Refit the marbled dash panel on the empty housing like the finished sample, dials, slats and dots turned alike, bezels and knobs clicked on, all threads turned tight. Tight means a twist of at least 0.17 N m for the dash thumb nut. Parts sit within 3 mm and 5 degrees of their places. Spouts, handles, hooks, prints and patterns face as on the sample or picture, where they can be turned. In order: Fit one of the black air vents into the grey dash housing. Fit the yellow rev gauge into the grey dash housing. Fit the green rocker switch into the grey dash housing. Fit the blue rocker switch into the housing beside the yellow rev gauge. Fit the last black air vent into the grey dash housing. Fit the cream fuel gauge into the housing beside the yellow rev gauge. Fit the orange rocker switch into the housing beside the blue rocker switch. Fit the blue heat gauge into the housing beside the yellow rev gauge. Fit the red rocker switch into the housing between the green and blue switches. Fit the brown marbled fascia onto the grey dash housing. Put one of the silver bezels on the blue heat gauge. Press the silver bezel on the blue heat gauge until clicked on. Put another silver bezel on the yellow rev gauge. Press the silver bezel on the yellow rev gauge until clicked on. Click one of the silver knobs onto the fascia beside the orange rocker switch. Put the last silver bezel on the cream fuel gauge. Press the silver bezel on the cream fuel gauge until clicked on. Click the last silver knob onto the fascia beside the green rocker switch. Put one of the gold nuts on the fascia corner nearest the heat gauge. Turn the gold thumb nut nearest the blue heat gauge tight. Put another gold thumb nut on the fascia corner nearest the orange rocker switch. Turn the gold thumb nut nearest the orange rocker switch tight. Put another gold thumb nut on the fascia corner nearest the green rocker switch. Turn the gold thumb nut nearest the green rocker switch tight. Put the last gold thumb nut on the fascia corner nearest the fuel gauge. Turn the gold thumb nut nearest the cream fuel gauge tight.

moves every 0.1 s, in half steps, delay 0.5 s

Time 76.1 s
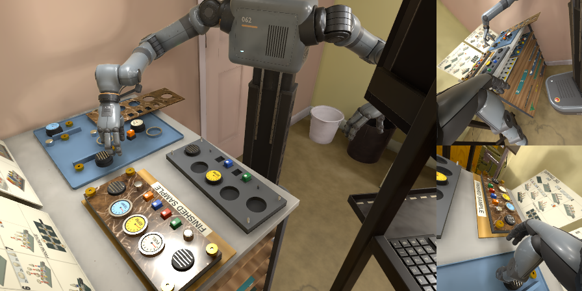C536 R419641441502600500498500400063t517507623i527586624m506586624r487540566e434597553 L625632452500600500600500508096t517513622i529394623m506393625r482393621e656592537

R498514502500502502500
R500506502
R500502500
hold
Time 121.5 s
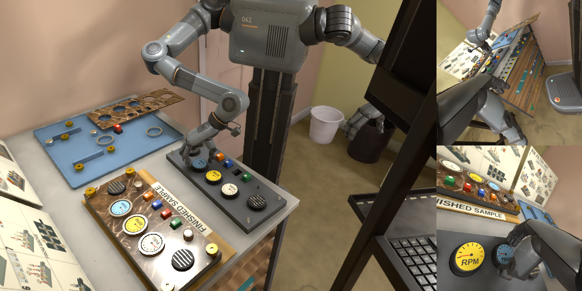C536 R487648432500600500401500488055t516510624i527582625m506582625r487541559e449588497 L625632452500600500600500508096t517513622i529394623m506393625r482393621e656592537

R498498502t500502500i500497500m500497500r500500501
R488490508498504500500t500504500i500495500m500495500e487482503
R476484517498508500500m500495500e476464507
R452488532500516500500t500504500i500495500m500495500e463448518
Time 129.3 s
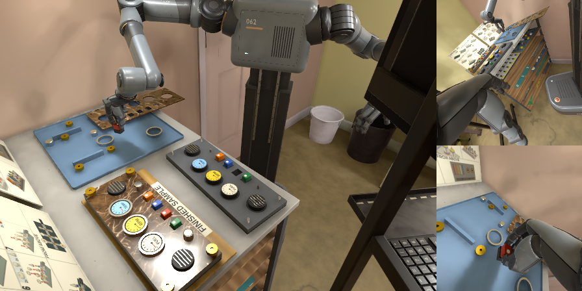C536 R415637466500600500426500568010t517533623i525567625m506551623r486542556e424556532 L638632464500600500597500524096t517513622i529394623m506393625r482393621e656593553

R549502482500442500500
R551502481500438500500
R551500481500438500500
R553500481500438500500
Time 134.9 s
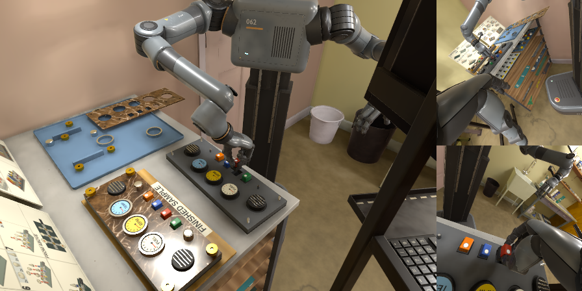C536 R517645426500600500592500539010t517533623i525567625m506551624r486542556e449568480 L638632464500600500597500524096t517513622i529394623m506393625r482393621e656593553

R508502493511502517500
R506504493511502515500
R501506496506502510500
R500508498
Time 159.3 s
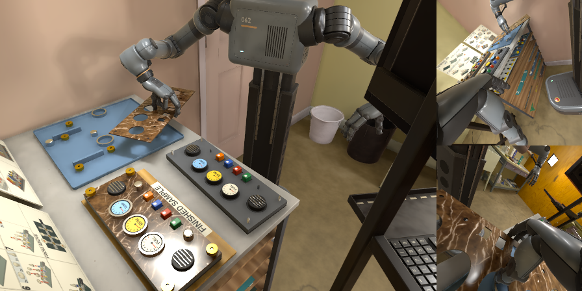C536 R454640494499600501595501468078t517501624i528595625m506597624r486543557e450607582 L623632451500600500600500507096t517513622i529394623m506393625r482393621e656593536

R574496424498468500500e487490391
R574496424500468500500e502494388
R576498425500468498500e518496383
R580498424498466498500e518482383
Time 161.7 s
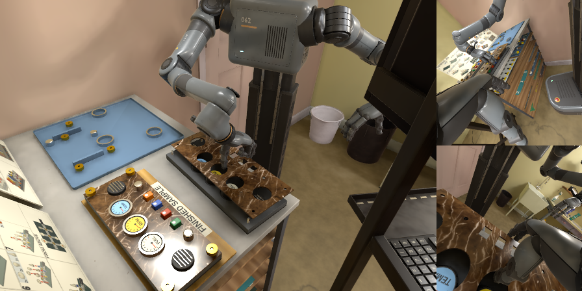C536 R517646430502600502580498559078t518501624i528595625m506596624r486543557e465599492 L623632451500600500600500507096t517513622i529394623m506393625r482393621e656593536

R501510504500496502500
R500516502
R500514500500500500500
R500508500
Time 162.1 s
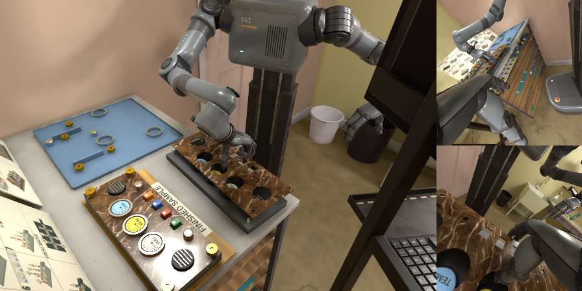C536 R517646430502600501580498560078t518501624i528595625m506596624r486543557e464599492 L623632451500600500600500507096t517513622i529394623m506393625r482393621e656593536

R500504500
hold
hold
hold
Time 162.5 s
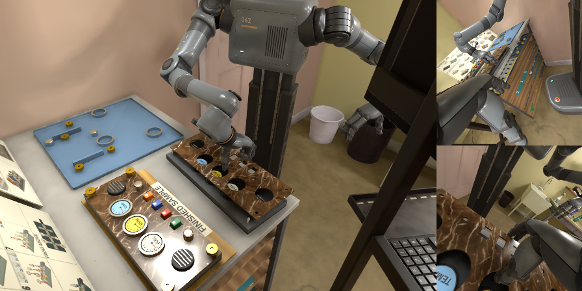C536 R517649431501600502579499562078t517501624i528595625m506597625r486543557e465600492 L623632451500600500600500507096t517513622i529394623m506393625r482393621e656593536

L500502500
L498508502504496499500
L495522505509492498500e493514496
Rt503526499 L489536506515488495500e487528495
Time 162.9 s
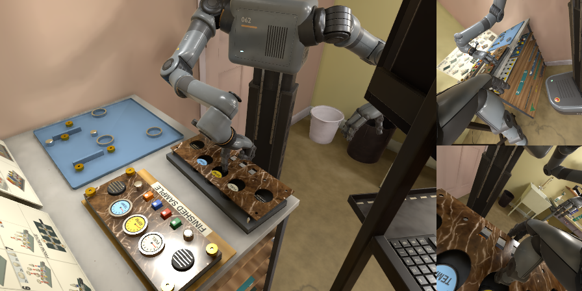C536 R517650431500600501579499561078t516501624i528595625m506597625r486543557e465600492 L623632451500600500600500507096t517513622i529394623m506393625r482393621e656592536

L482550508520484494500e482536490
L471562510525480491500e480540487
L460568514529478488500e474546486
L449570517530476484500e467552484
L437572517531476482500e463554482
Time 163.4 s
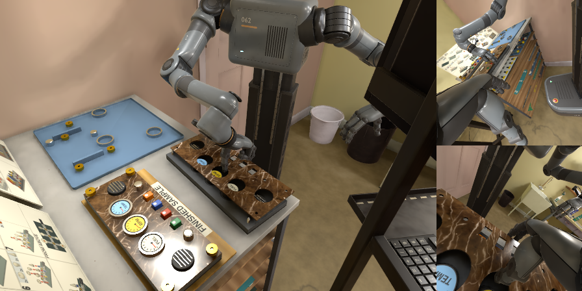C536 R517650431500600501579499561078t516501624i528595625m506597625r486543557e465600492 L623635452501600505599498511096t517513622i529394623m506393625r482393621e656594535

L426568518529478482500e462554479
L416560518525478479500e458552478
L410550517519480478500e454548477
L409538515515482477500e454544477
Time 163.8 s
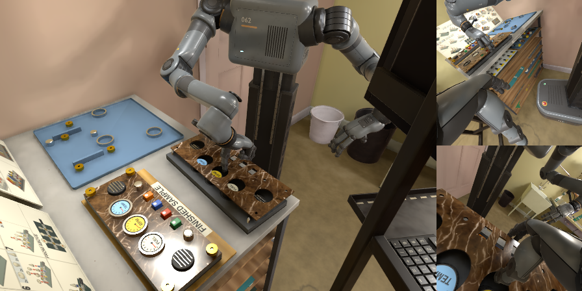C536 R517650431500600501579499561078t517501624i528595625m506597625r486543557e465600492 L616649455506597525596487524096t517513622i529394623m506393625r482393621e651602533

L411526515511484478500e456538478
L415516514504486480500e459532483
L426510512500488484500e464526486
L439504509499490487500e470522487
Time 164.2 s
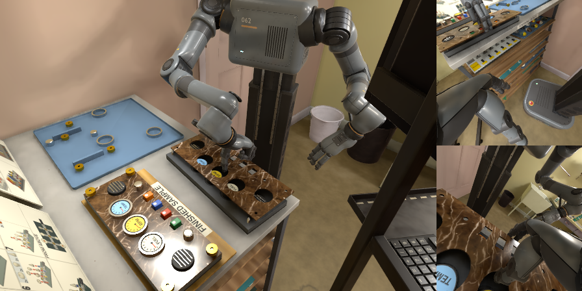C536 R517650431500600501579499561078t517501624i528595625m506597625r486543557e465600492 L600663460514587546588467535096t517513622i529394623m506393625r482393621e643614528

L454500506498492489500
L469500503497494493500
L483500502
hold
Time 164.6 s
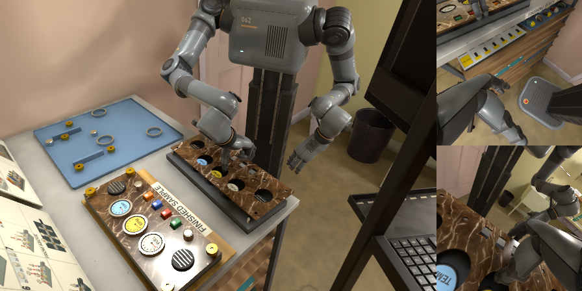C536 R517650431501600501579499561078t517501624i528596625m506597625r486543557e465600492 L581668463522581554577451542096t517513622i529394623m506393625r482393621e633622523

hold
hold
R500502500502500498500t501514500i500493501m500493500 Lt500496501i500504501m500505500r500505500
Rt500501500i500499500m500499500 Lt500490502i499510501m500511500r501511500
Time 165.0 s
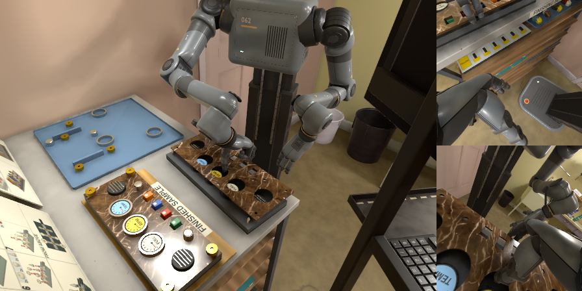C536 R517650431501600501579499561078t517501624i528596625m506597625r486543557e465600492 L572668465525580554571447546096t517513622i529394623m506393625r482393621e628626521

Rt500499500i500501500m500501500 Lt500495501i500502501m500502500r501506500
Rt500499500i500502500m500502500 Lt500481503i499510502m500507500r501506500
R500498500t500499500i500502500m500502500 Lt500496500i500504500m500504500
R500492500t500498500i500502500m500503500 Li500503500
R500486500t500493500i500503500m500505500r500499503 Li500496498
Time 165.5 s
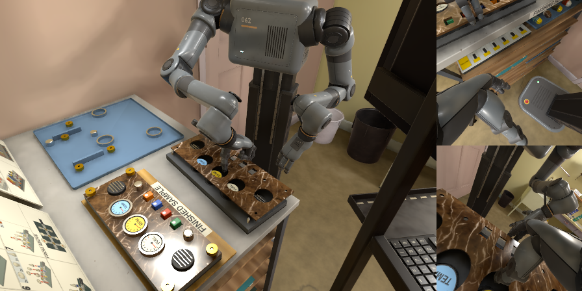C536 R517650431501600502579498561079t517501624i528596625m506597625r486543557e465600492 L572668465525580554571447546096t517512622i529395624m506394625r482394621e628626521

R500482500t500494500m500502500r500499505 Li500499499m500501500
R497480503500506500500r500499505 Lt500489501i500504501m500504500
R495480505500512500500r500499505 Lt500501500i500500499m500501500
R490486508500520500500m500499500r500499505 Li500500499
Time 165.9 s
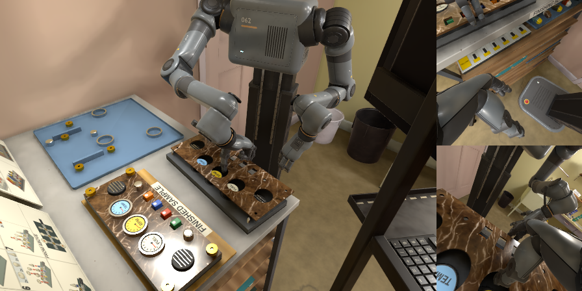C536 R517650431501600502579498561084t517498623i528598625m506599624r486543557e466600492 L572668465525580554571447546075t517497625i528406627m506403625r483404621e628626521

R485488511500526500500 Lt500506499m500498500
R482492515502532500500
R482494516502536498500r500500501
R480496514500538498500
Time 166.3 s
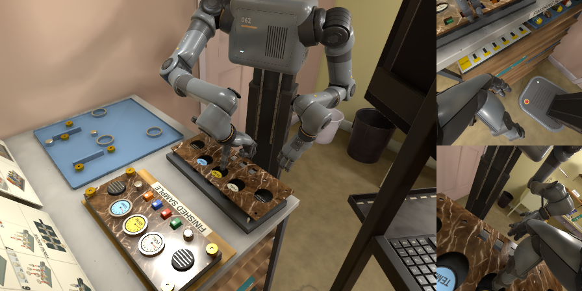C536 R517646431501600502580498560093t517492623i529601625m506602624r487542561e464600493 L572668465525580554571447546077t517499624i528405625m506405625r483404621e628626521

R482498515500538500500
R484500515500536500500
R482500515500536500500e471510547
R482500515500536500500
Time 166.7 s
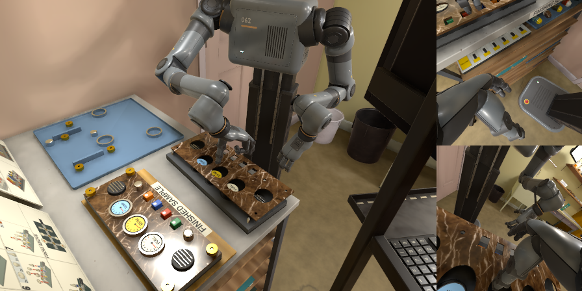C536 R515644433501600502590498544093t517492623i529601625m506601624r487541566e459602498 L572668465525580554571447546079t517501624i528405625m506405625r483404621e628626521

R482500516500536500500
R482500516500538500500
R482500515500538500500
R482500515500536500500
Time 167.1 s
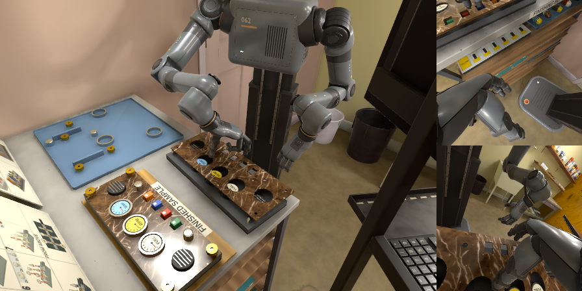C536 R511643437502600502598497518093t517492623i529601625m506601624r487540566e453606508 L572668465525580554571447546080t517502623i528405625m506405625r483404621e628626521

R482500515500536500500
R482500515500536500500
R482500516500536500500
R482502516502536500500
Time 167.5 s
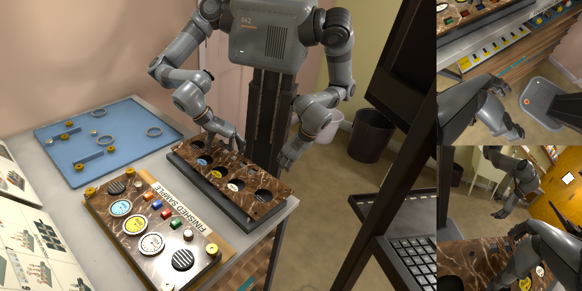C536 R507643440503600501599497489093t517492623i529601625m506601624r487540566e448608519 L572668465525580554571447546080t517502623i528405625m506405625r483404621e628626521

R482502515502538500500
R484500515500538500500
R482500515500536500500
R482500516500536500500
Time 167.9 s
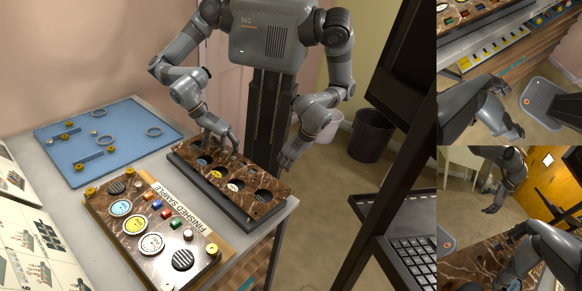C536 R503643443503600501593497463093t517492623i529601625m506601624r487540566e445611530 L572668465525580554571447546080t517502623i528405625m506405625r483404621e628626521

R484500517500536500500
R482500515500536500500
R482500515500538500500 L500498498
R482500515502538502500 L495490493
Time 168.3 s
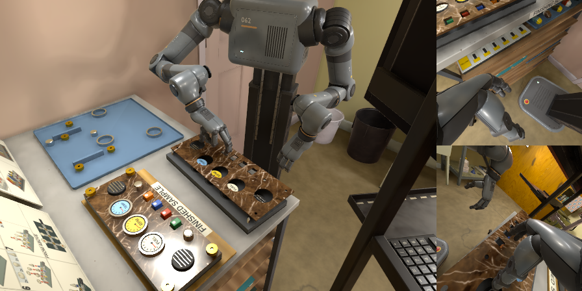C536 R500643446503600500579498438093t517492623i529601625m506601624r487540566e445612540 L572668465525580554571447546080t517502623i528405625m506405625r483404621e628626521

R484500517502536502500 L491478486496498501500
R484502515500536500500 L484462472493498503500
R482502515500536500500 L476450460491498504500
R482502516502538500500 L471440446489498506500
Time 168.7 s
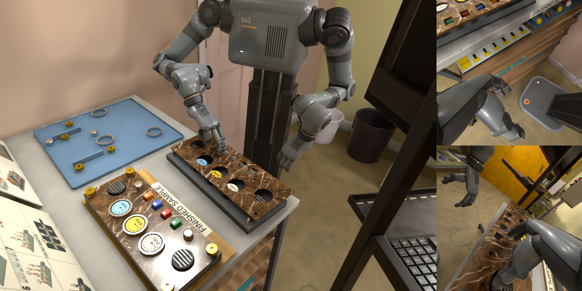C536 R496643450504600500559498419093t517492623i529601625m506601624r487540566e446615549 L572668465525580554571447546080t517502623i528405625m506405625r483404621e628626521

R482500516502538500500 L469438438487498505500
R482500515500536502500 L468440433485496505500
R482500515500536502500 L467442429485496505500
R484500515502536500500 L469448428484498507500
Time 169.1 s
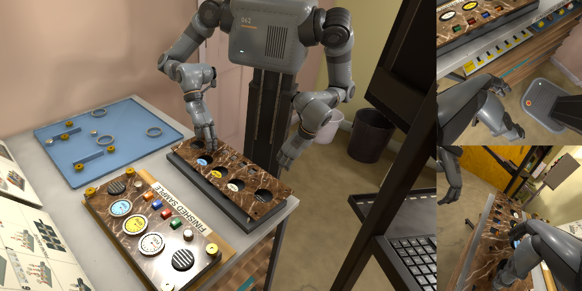C536 R492643453503600499534498406093t517492623i529601625m506601624r487540566e450617557 L570664461523582552571449548080t517502623i528405625m506405625r483404621e627628518

R484502515502536500500 L469452426484498507500
R484500515502536502500 L470458422484496507500e463502434
R484500515502538502500 L469462419482496506500
R484500515500538500500 L469468417482496506500
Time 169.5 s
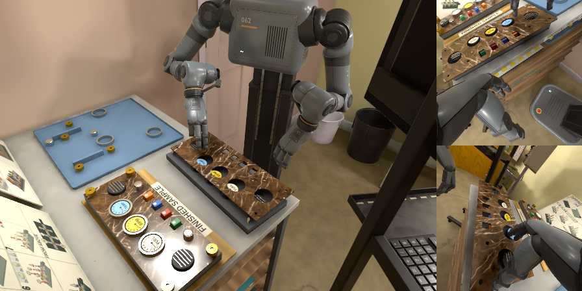C536 R488643456503600499507499400093t517492623i529601625m506601624r487540566e455620562 L563651448519588544572457554080t517502623i528405625m506405625r483404621e621632505

R482502516500536500500 L472474414482496506500
R482502515502536502500 L474480412480496508500
R484502515502536502500 L475486410478496507500
R484500515502536500500 L477496411478496507500
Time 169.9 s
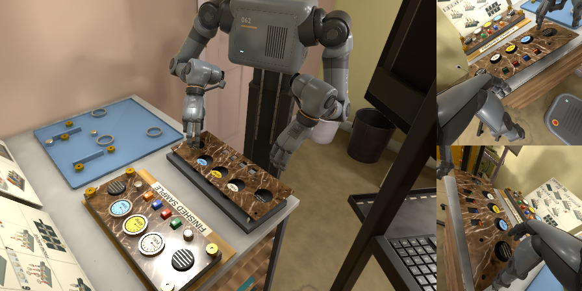C536 R485643459502600499480499402093t517492623i529601625m506601624r487540566e461624565 L556641432514593534572467560080t517502623i528405625m506405625r483404621e613633489

R484500515502536500500 L481506412477496509500
R484500515500536500500 L486518417475494509500
R484502515500536500500 L492526425478494507500
R487502513502532502500 L499534438485498505500
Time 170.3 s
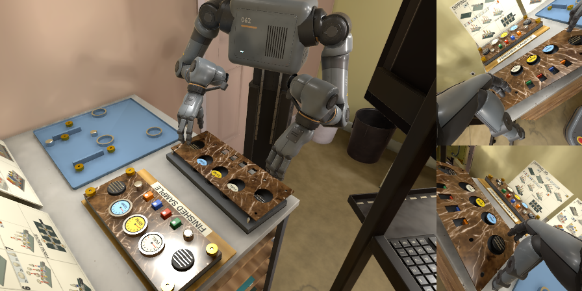C536 R481643463501600499453499412093t517492623i529601625m506601624r487540566e467626566 L550635413509597522572478566080t517502623i528405625m506405625r483404621e608631476

R490504510502526502500 L504538454493500503500
R492508507502516500500 L506534473
R495510505502510500500 L507524485
R497506503500506500500 L505514495
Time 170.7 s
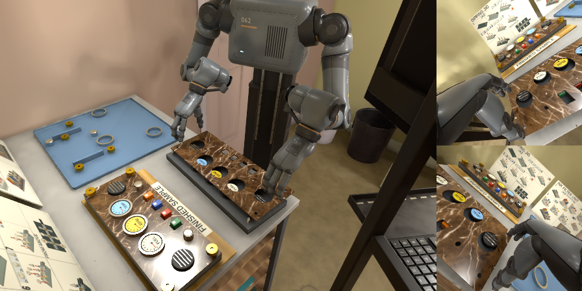C536 R478643466501600499431500427093t517492623i529601625m506601624r487540566e473629565 L545636393502600507570493571080t517502623i528405625m506405625r483404621e606629469

L502506500
R498502502
L498502500
R500500500
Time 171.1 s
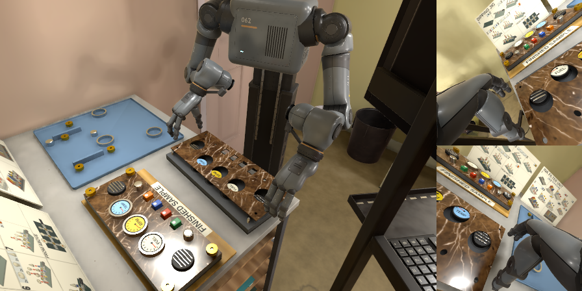C536 R475644468500600500418500442093t517492623i529601625m506601624r487540566e477631564 L545643382500600501570499572080t517502623i528405625m506405625r483404621e606628468

L500500500
hold
hold
hold
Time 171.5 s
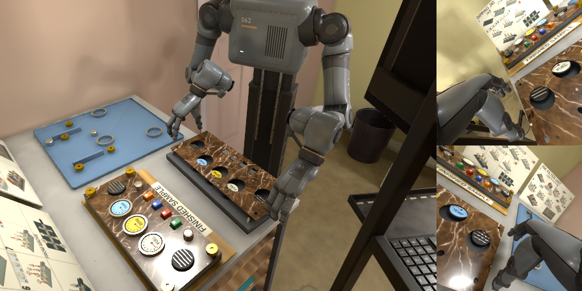C536 R475645468500600500417500444093t517492623i529601625m506601624r487540566e477631564 L546645382500600500570500572080t517502623i528405624m506405625r483404621e607628468

R500506498500498498500 L503506505500498500500
R499512496 L504512509498498502500
R500520498502498498500 L502518509
R502522500 L499520504
R505516497 L495516503
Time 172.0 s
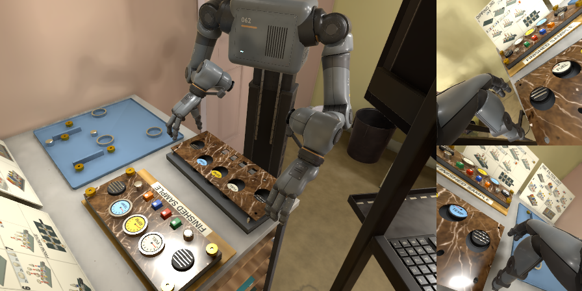C536 R475645468500600500417500444093t517492623i529601625m506601624r487540566e477631564 L546645382500600500570500572080t517502623i528405625m506405625r483404621e607628468

R506506493 L492506507
R506500491 L492502508
R506500493 L494500507
R505498495 L497498505
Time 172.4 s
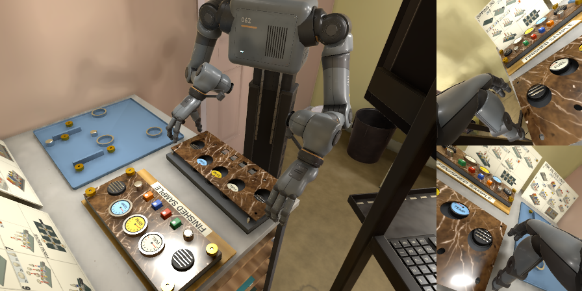C536 R475648468501600501418501443093t517492623i529601625m506601624r487540566e477631565 L546648383499600499569501572080t517502623i528405625m506405625r483404621e608629471

Rt501501500 L497498503
R503494497t502501500 L495494503i500501500
R501488496 L494490501
R492488490498500502500t503500501 L485490493t502500500
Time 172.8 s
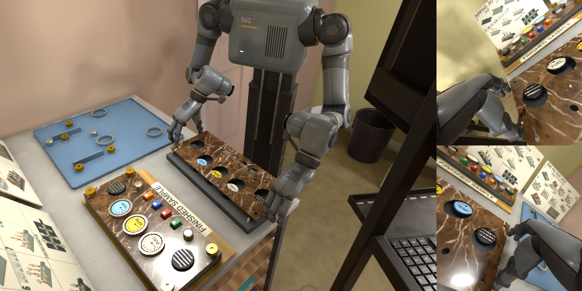C536 R476650467501600501418501443093t516492623i529601625m506601624r487540566e478631564 L545649384500600499569501572080t516502623i528405624m506405625r483404621e607630472

R485492484 L478492487500500502500t502500500
R483498484498500502500e488498489 L476498487t501500500i500500501
R487502487t502500500e489496493 L478504487500502502500t499500500
R493504492e494498499 L487506493t499500500
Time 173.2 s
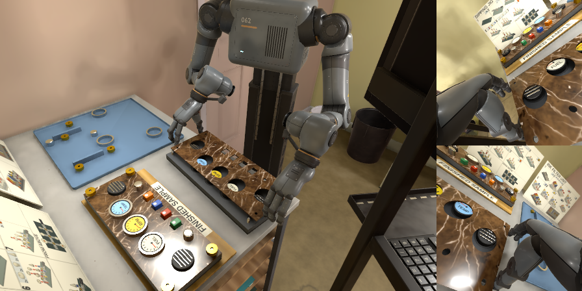C536 R476649466501600501418501443092t515493623i529601625m506601624r487540566e478631563 L545648384500600499569501572080t515501623i528405624m506405625r483404621e607630472

R499504496
L500508502
R502502498t499500500 Li500500499
hold
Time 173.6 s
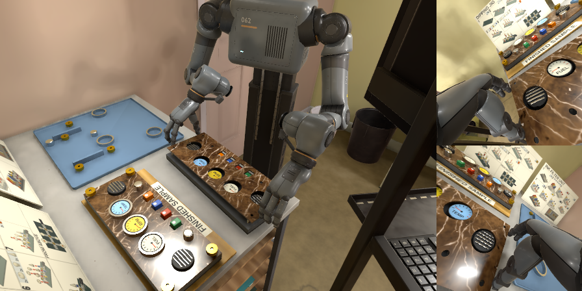C536 R473648464500600500417500444092t517492623i528600625m506601624r487540566e477631561 L541647381499600499568502573080t517502623i528405625m506405625r483404621e605629469

hold
hold
hold
R497500503t500504500i500497500m500497500 L505500495
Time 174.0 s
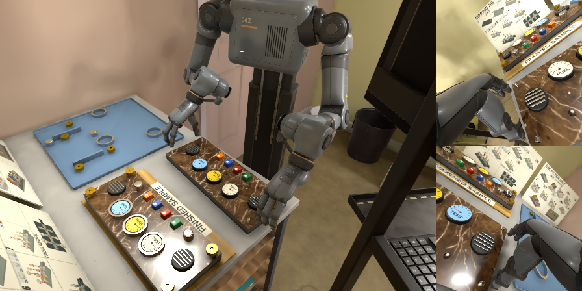C536 R472649463500600500417500444092t518493623i529601625m506601624r487540566e476631561 L540649381499600499569502572080t517502623i528406625m506405625r483404621e604629469

R494500509t500505500i500495500m500495500 L508500492
R492498510t500502500i500499500m500499500 L508498490
R492494508t500508501i500497500m500496500r500500499 L506494491
R492486507t500501500i500499500m500498500r500500501 L503486495
R495478505t500506501i500497501m500496501r500500499 L502476498
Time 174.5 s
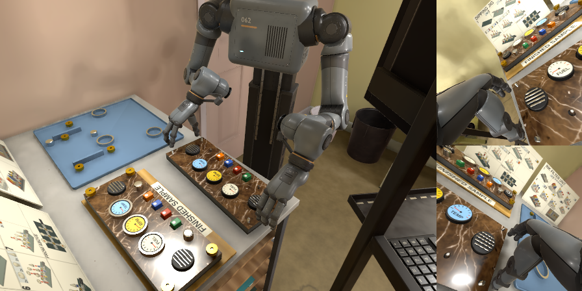C536 R472649463500600500418500443092t517492623i529601625m506601624r487540566e476631561 L540649381498600499569502572080t517502623i528406624m506405625r483404621e604629469

R495474505t500498500i500500499m500499500r500500501 L503466505
R492474508500502500500i500500499 L509462514500502500500
R475480519500506500500i500501499 L521460535e511508517
R456484531500508500500m500501500 L532464558500504500500
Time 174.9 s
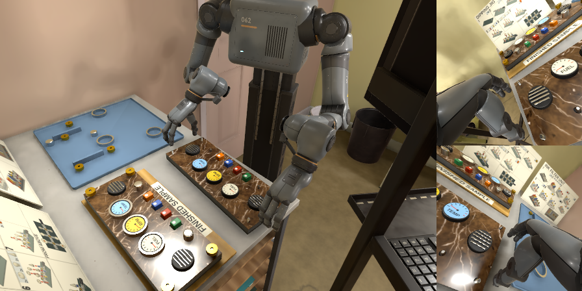C536 R471649465500600500418500443084t517497624i528597625m506598624r487541566e476631563 L542648379498600499569502572080t517502623i528406624m506405625r483404621e605628467

R441490544500510500500 L540476577500506500500
R433496553500512500500e492480556 L544492586500508498500
R428502556500512502500 L548508589502508498500
R429506554500512502500 L548518589502508498500
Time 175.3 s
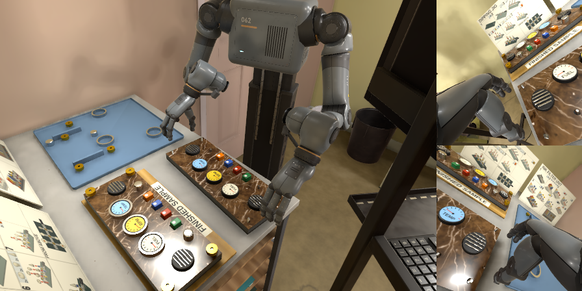C536 R469644466500600500417500444079t517499624i528595624m506595625r487540567e475631562 L543642380498600498570502572080t517502623i528406624m506405625r483404621e605627466

R434514549500512500500 L547528584502508498500
R443524543500510500500 L543534581502506498500
R461536528502506502500 L540540577502506500500
R480542514 L539544574502506500500e529486601
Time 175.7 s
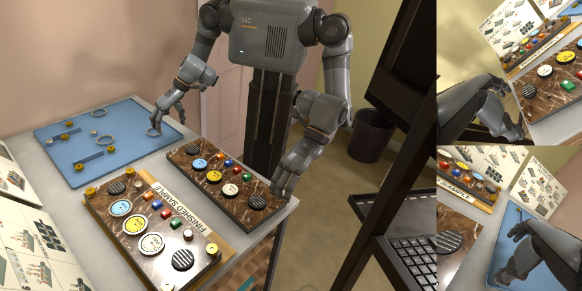C536 R458642475500600499413500450081t517498624i528596624m506596625r487540567e474628571 L551636395498600498572503569080t517502623i528406624m506405625r483404621e612631477

R493536505500502502500 L538550570502506498500
R498524500 L536552567502506498500
R500512500500500500500 L536558567500506500500
R502506500 L536564567500506500500
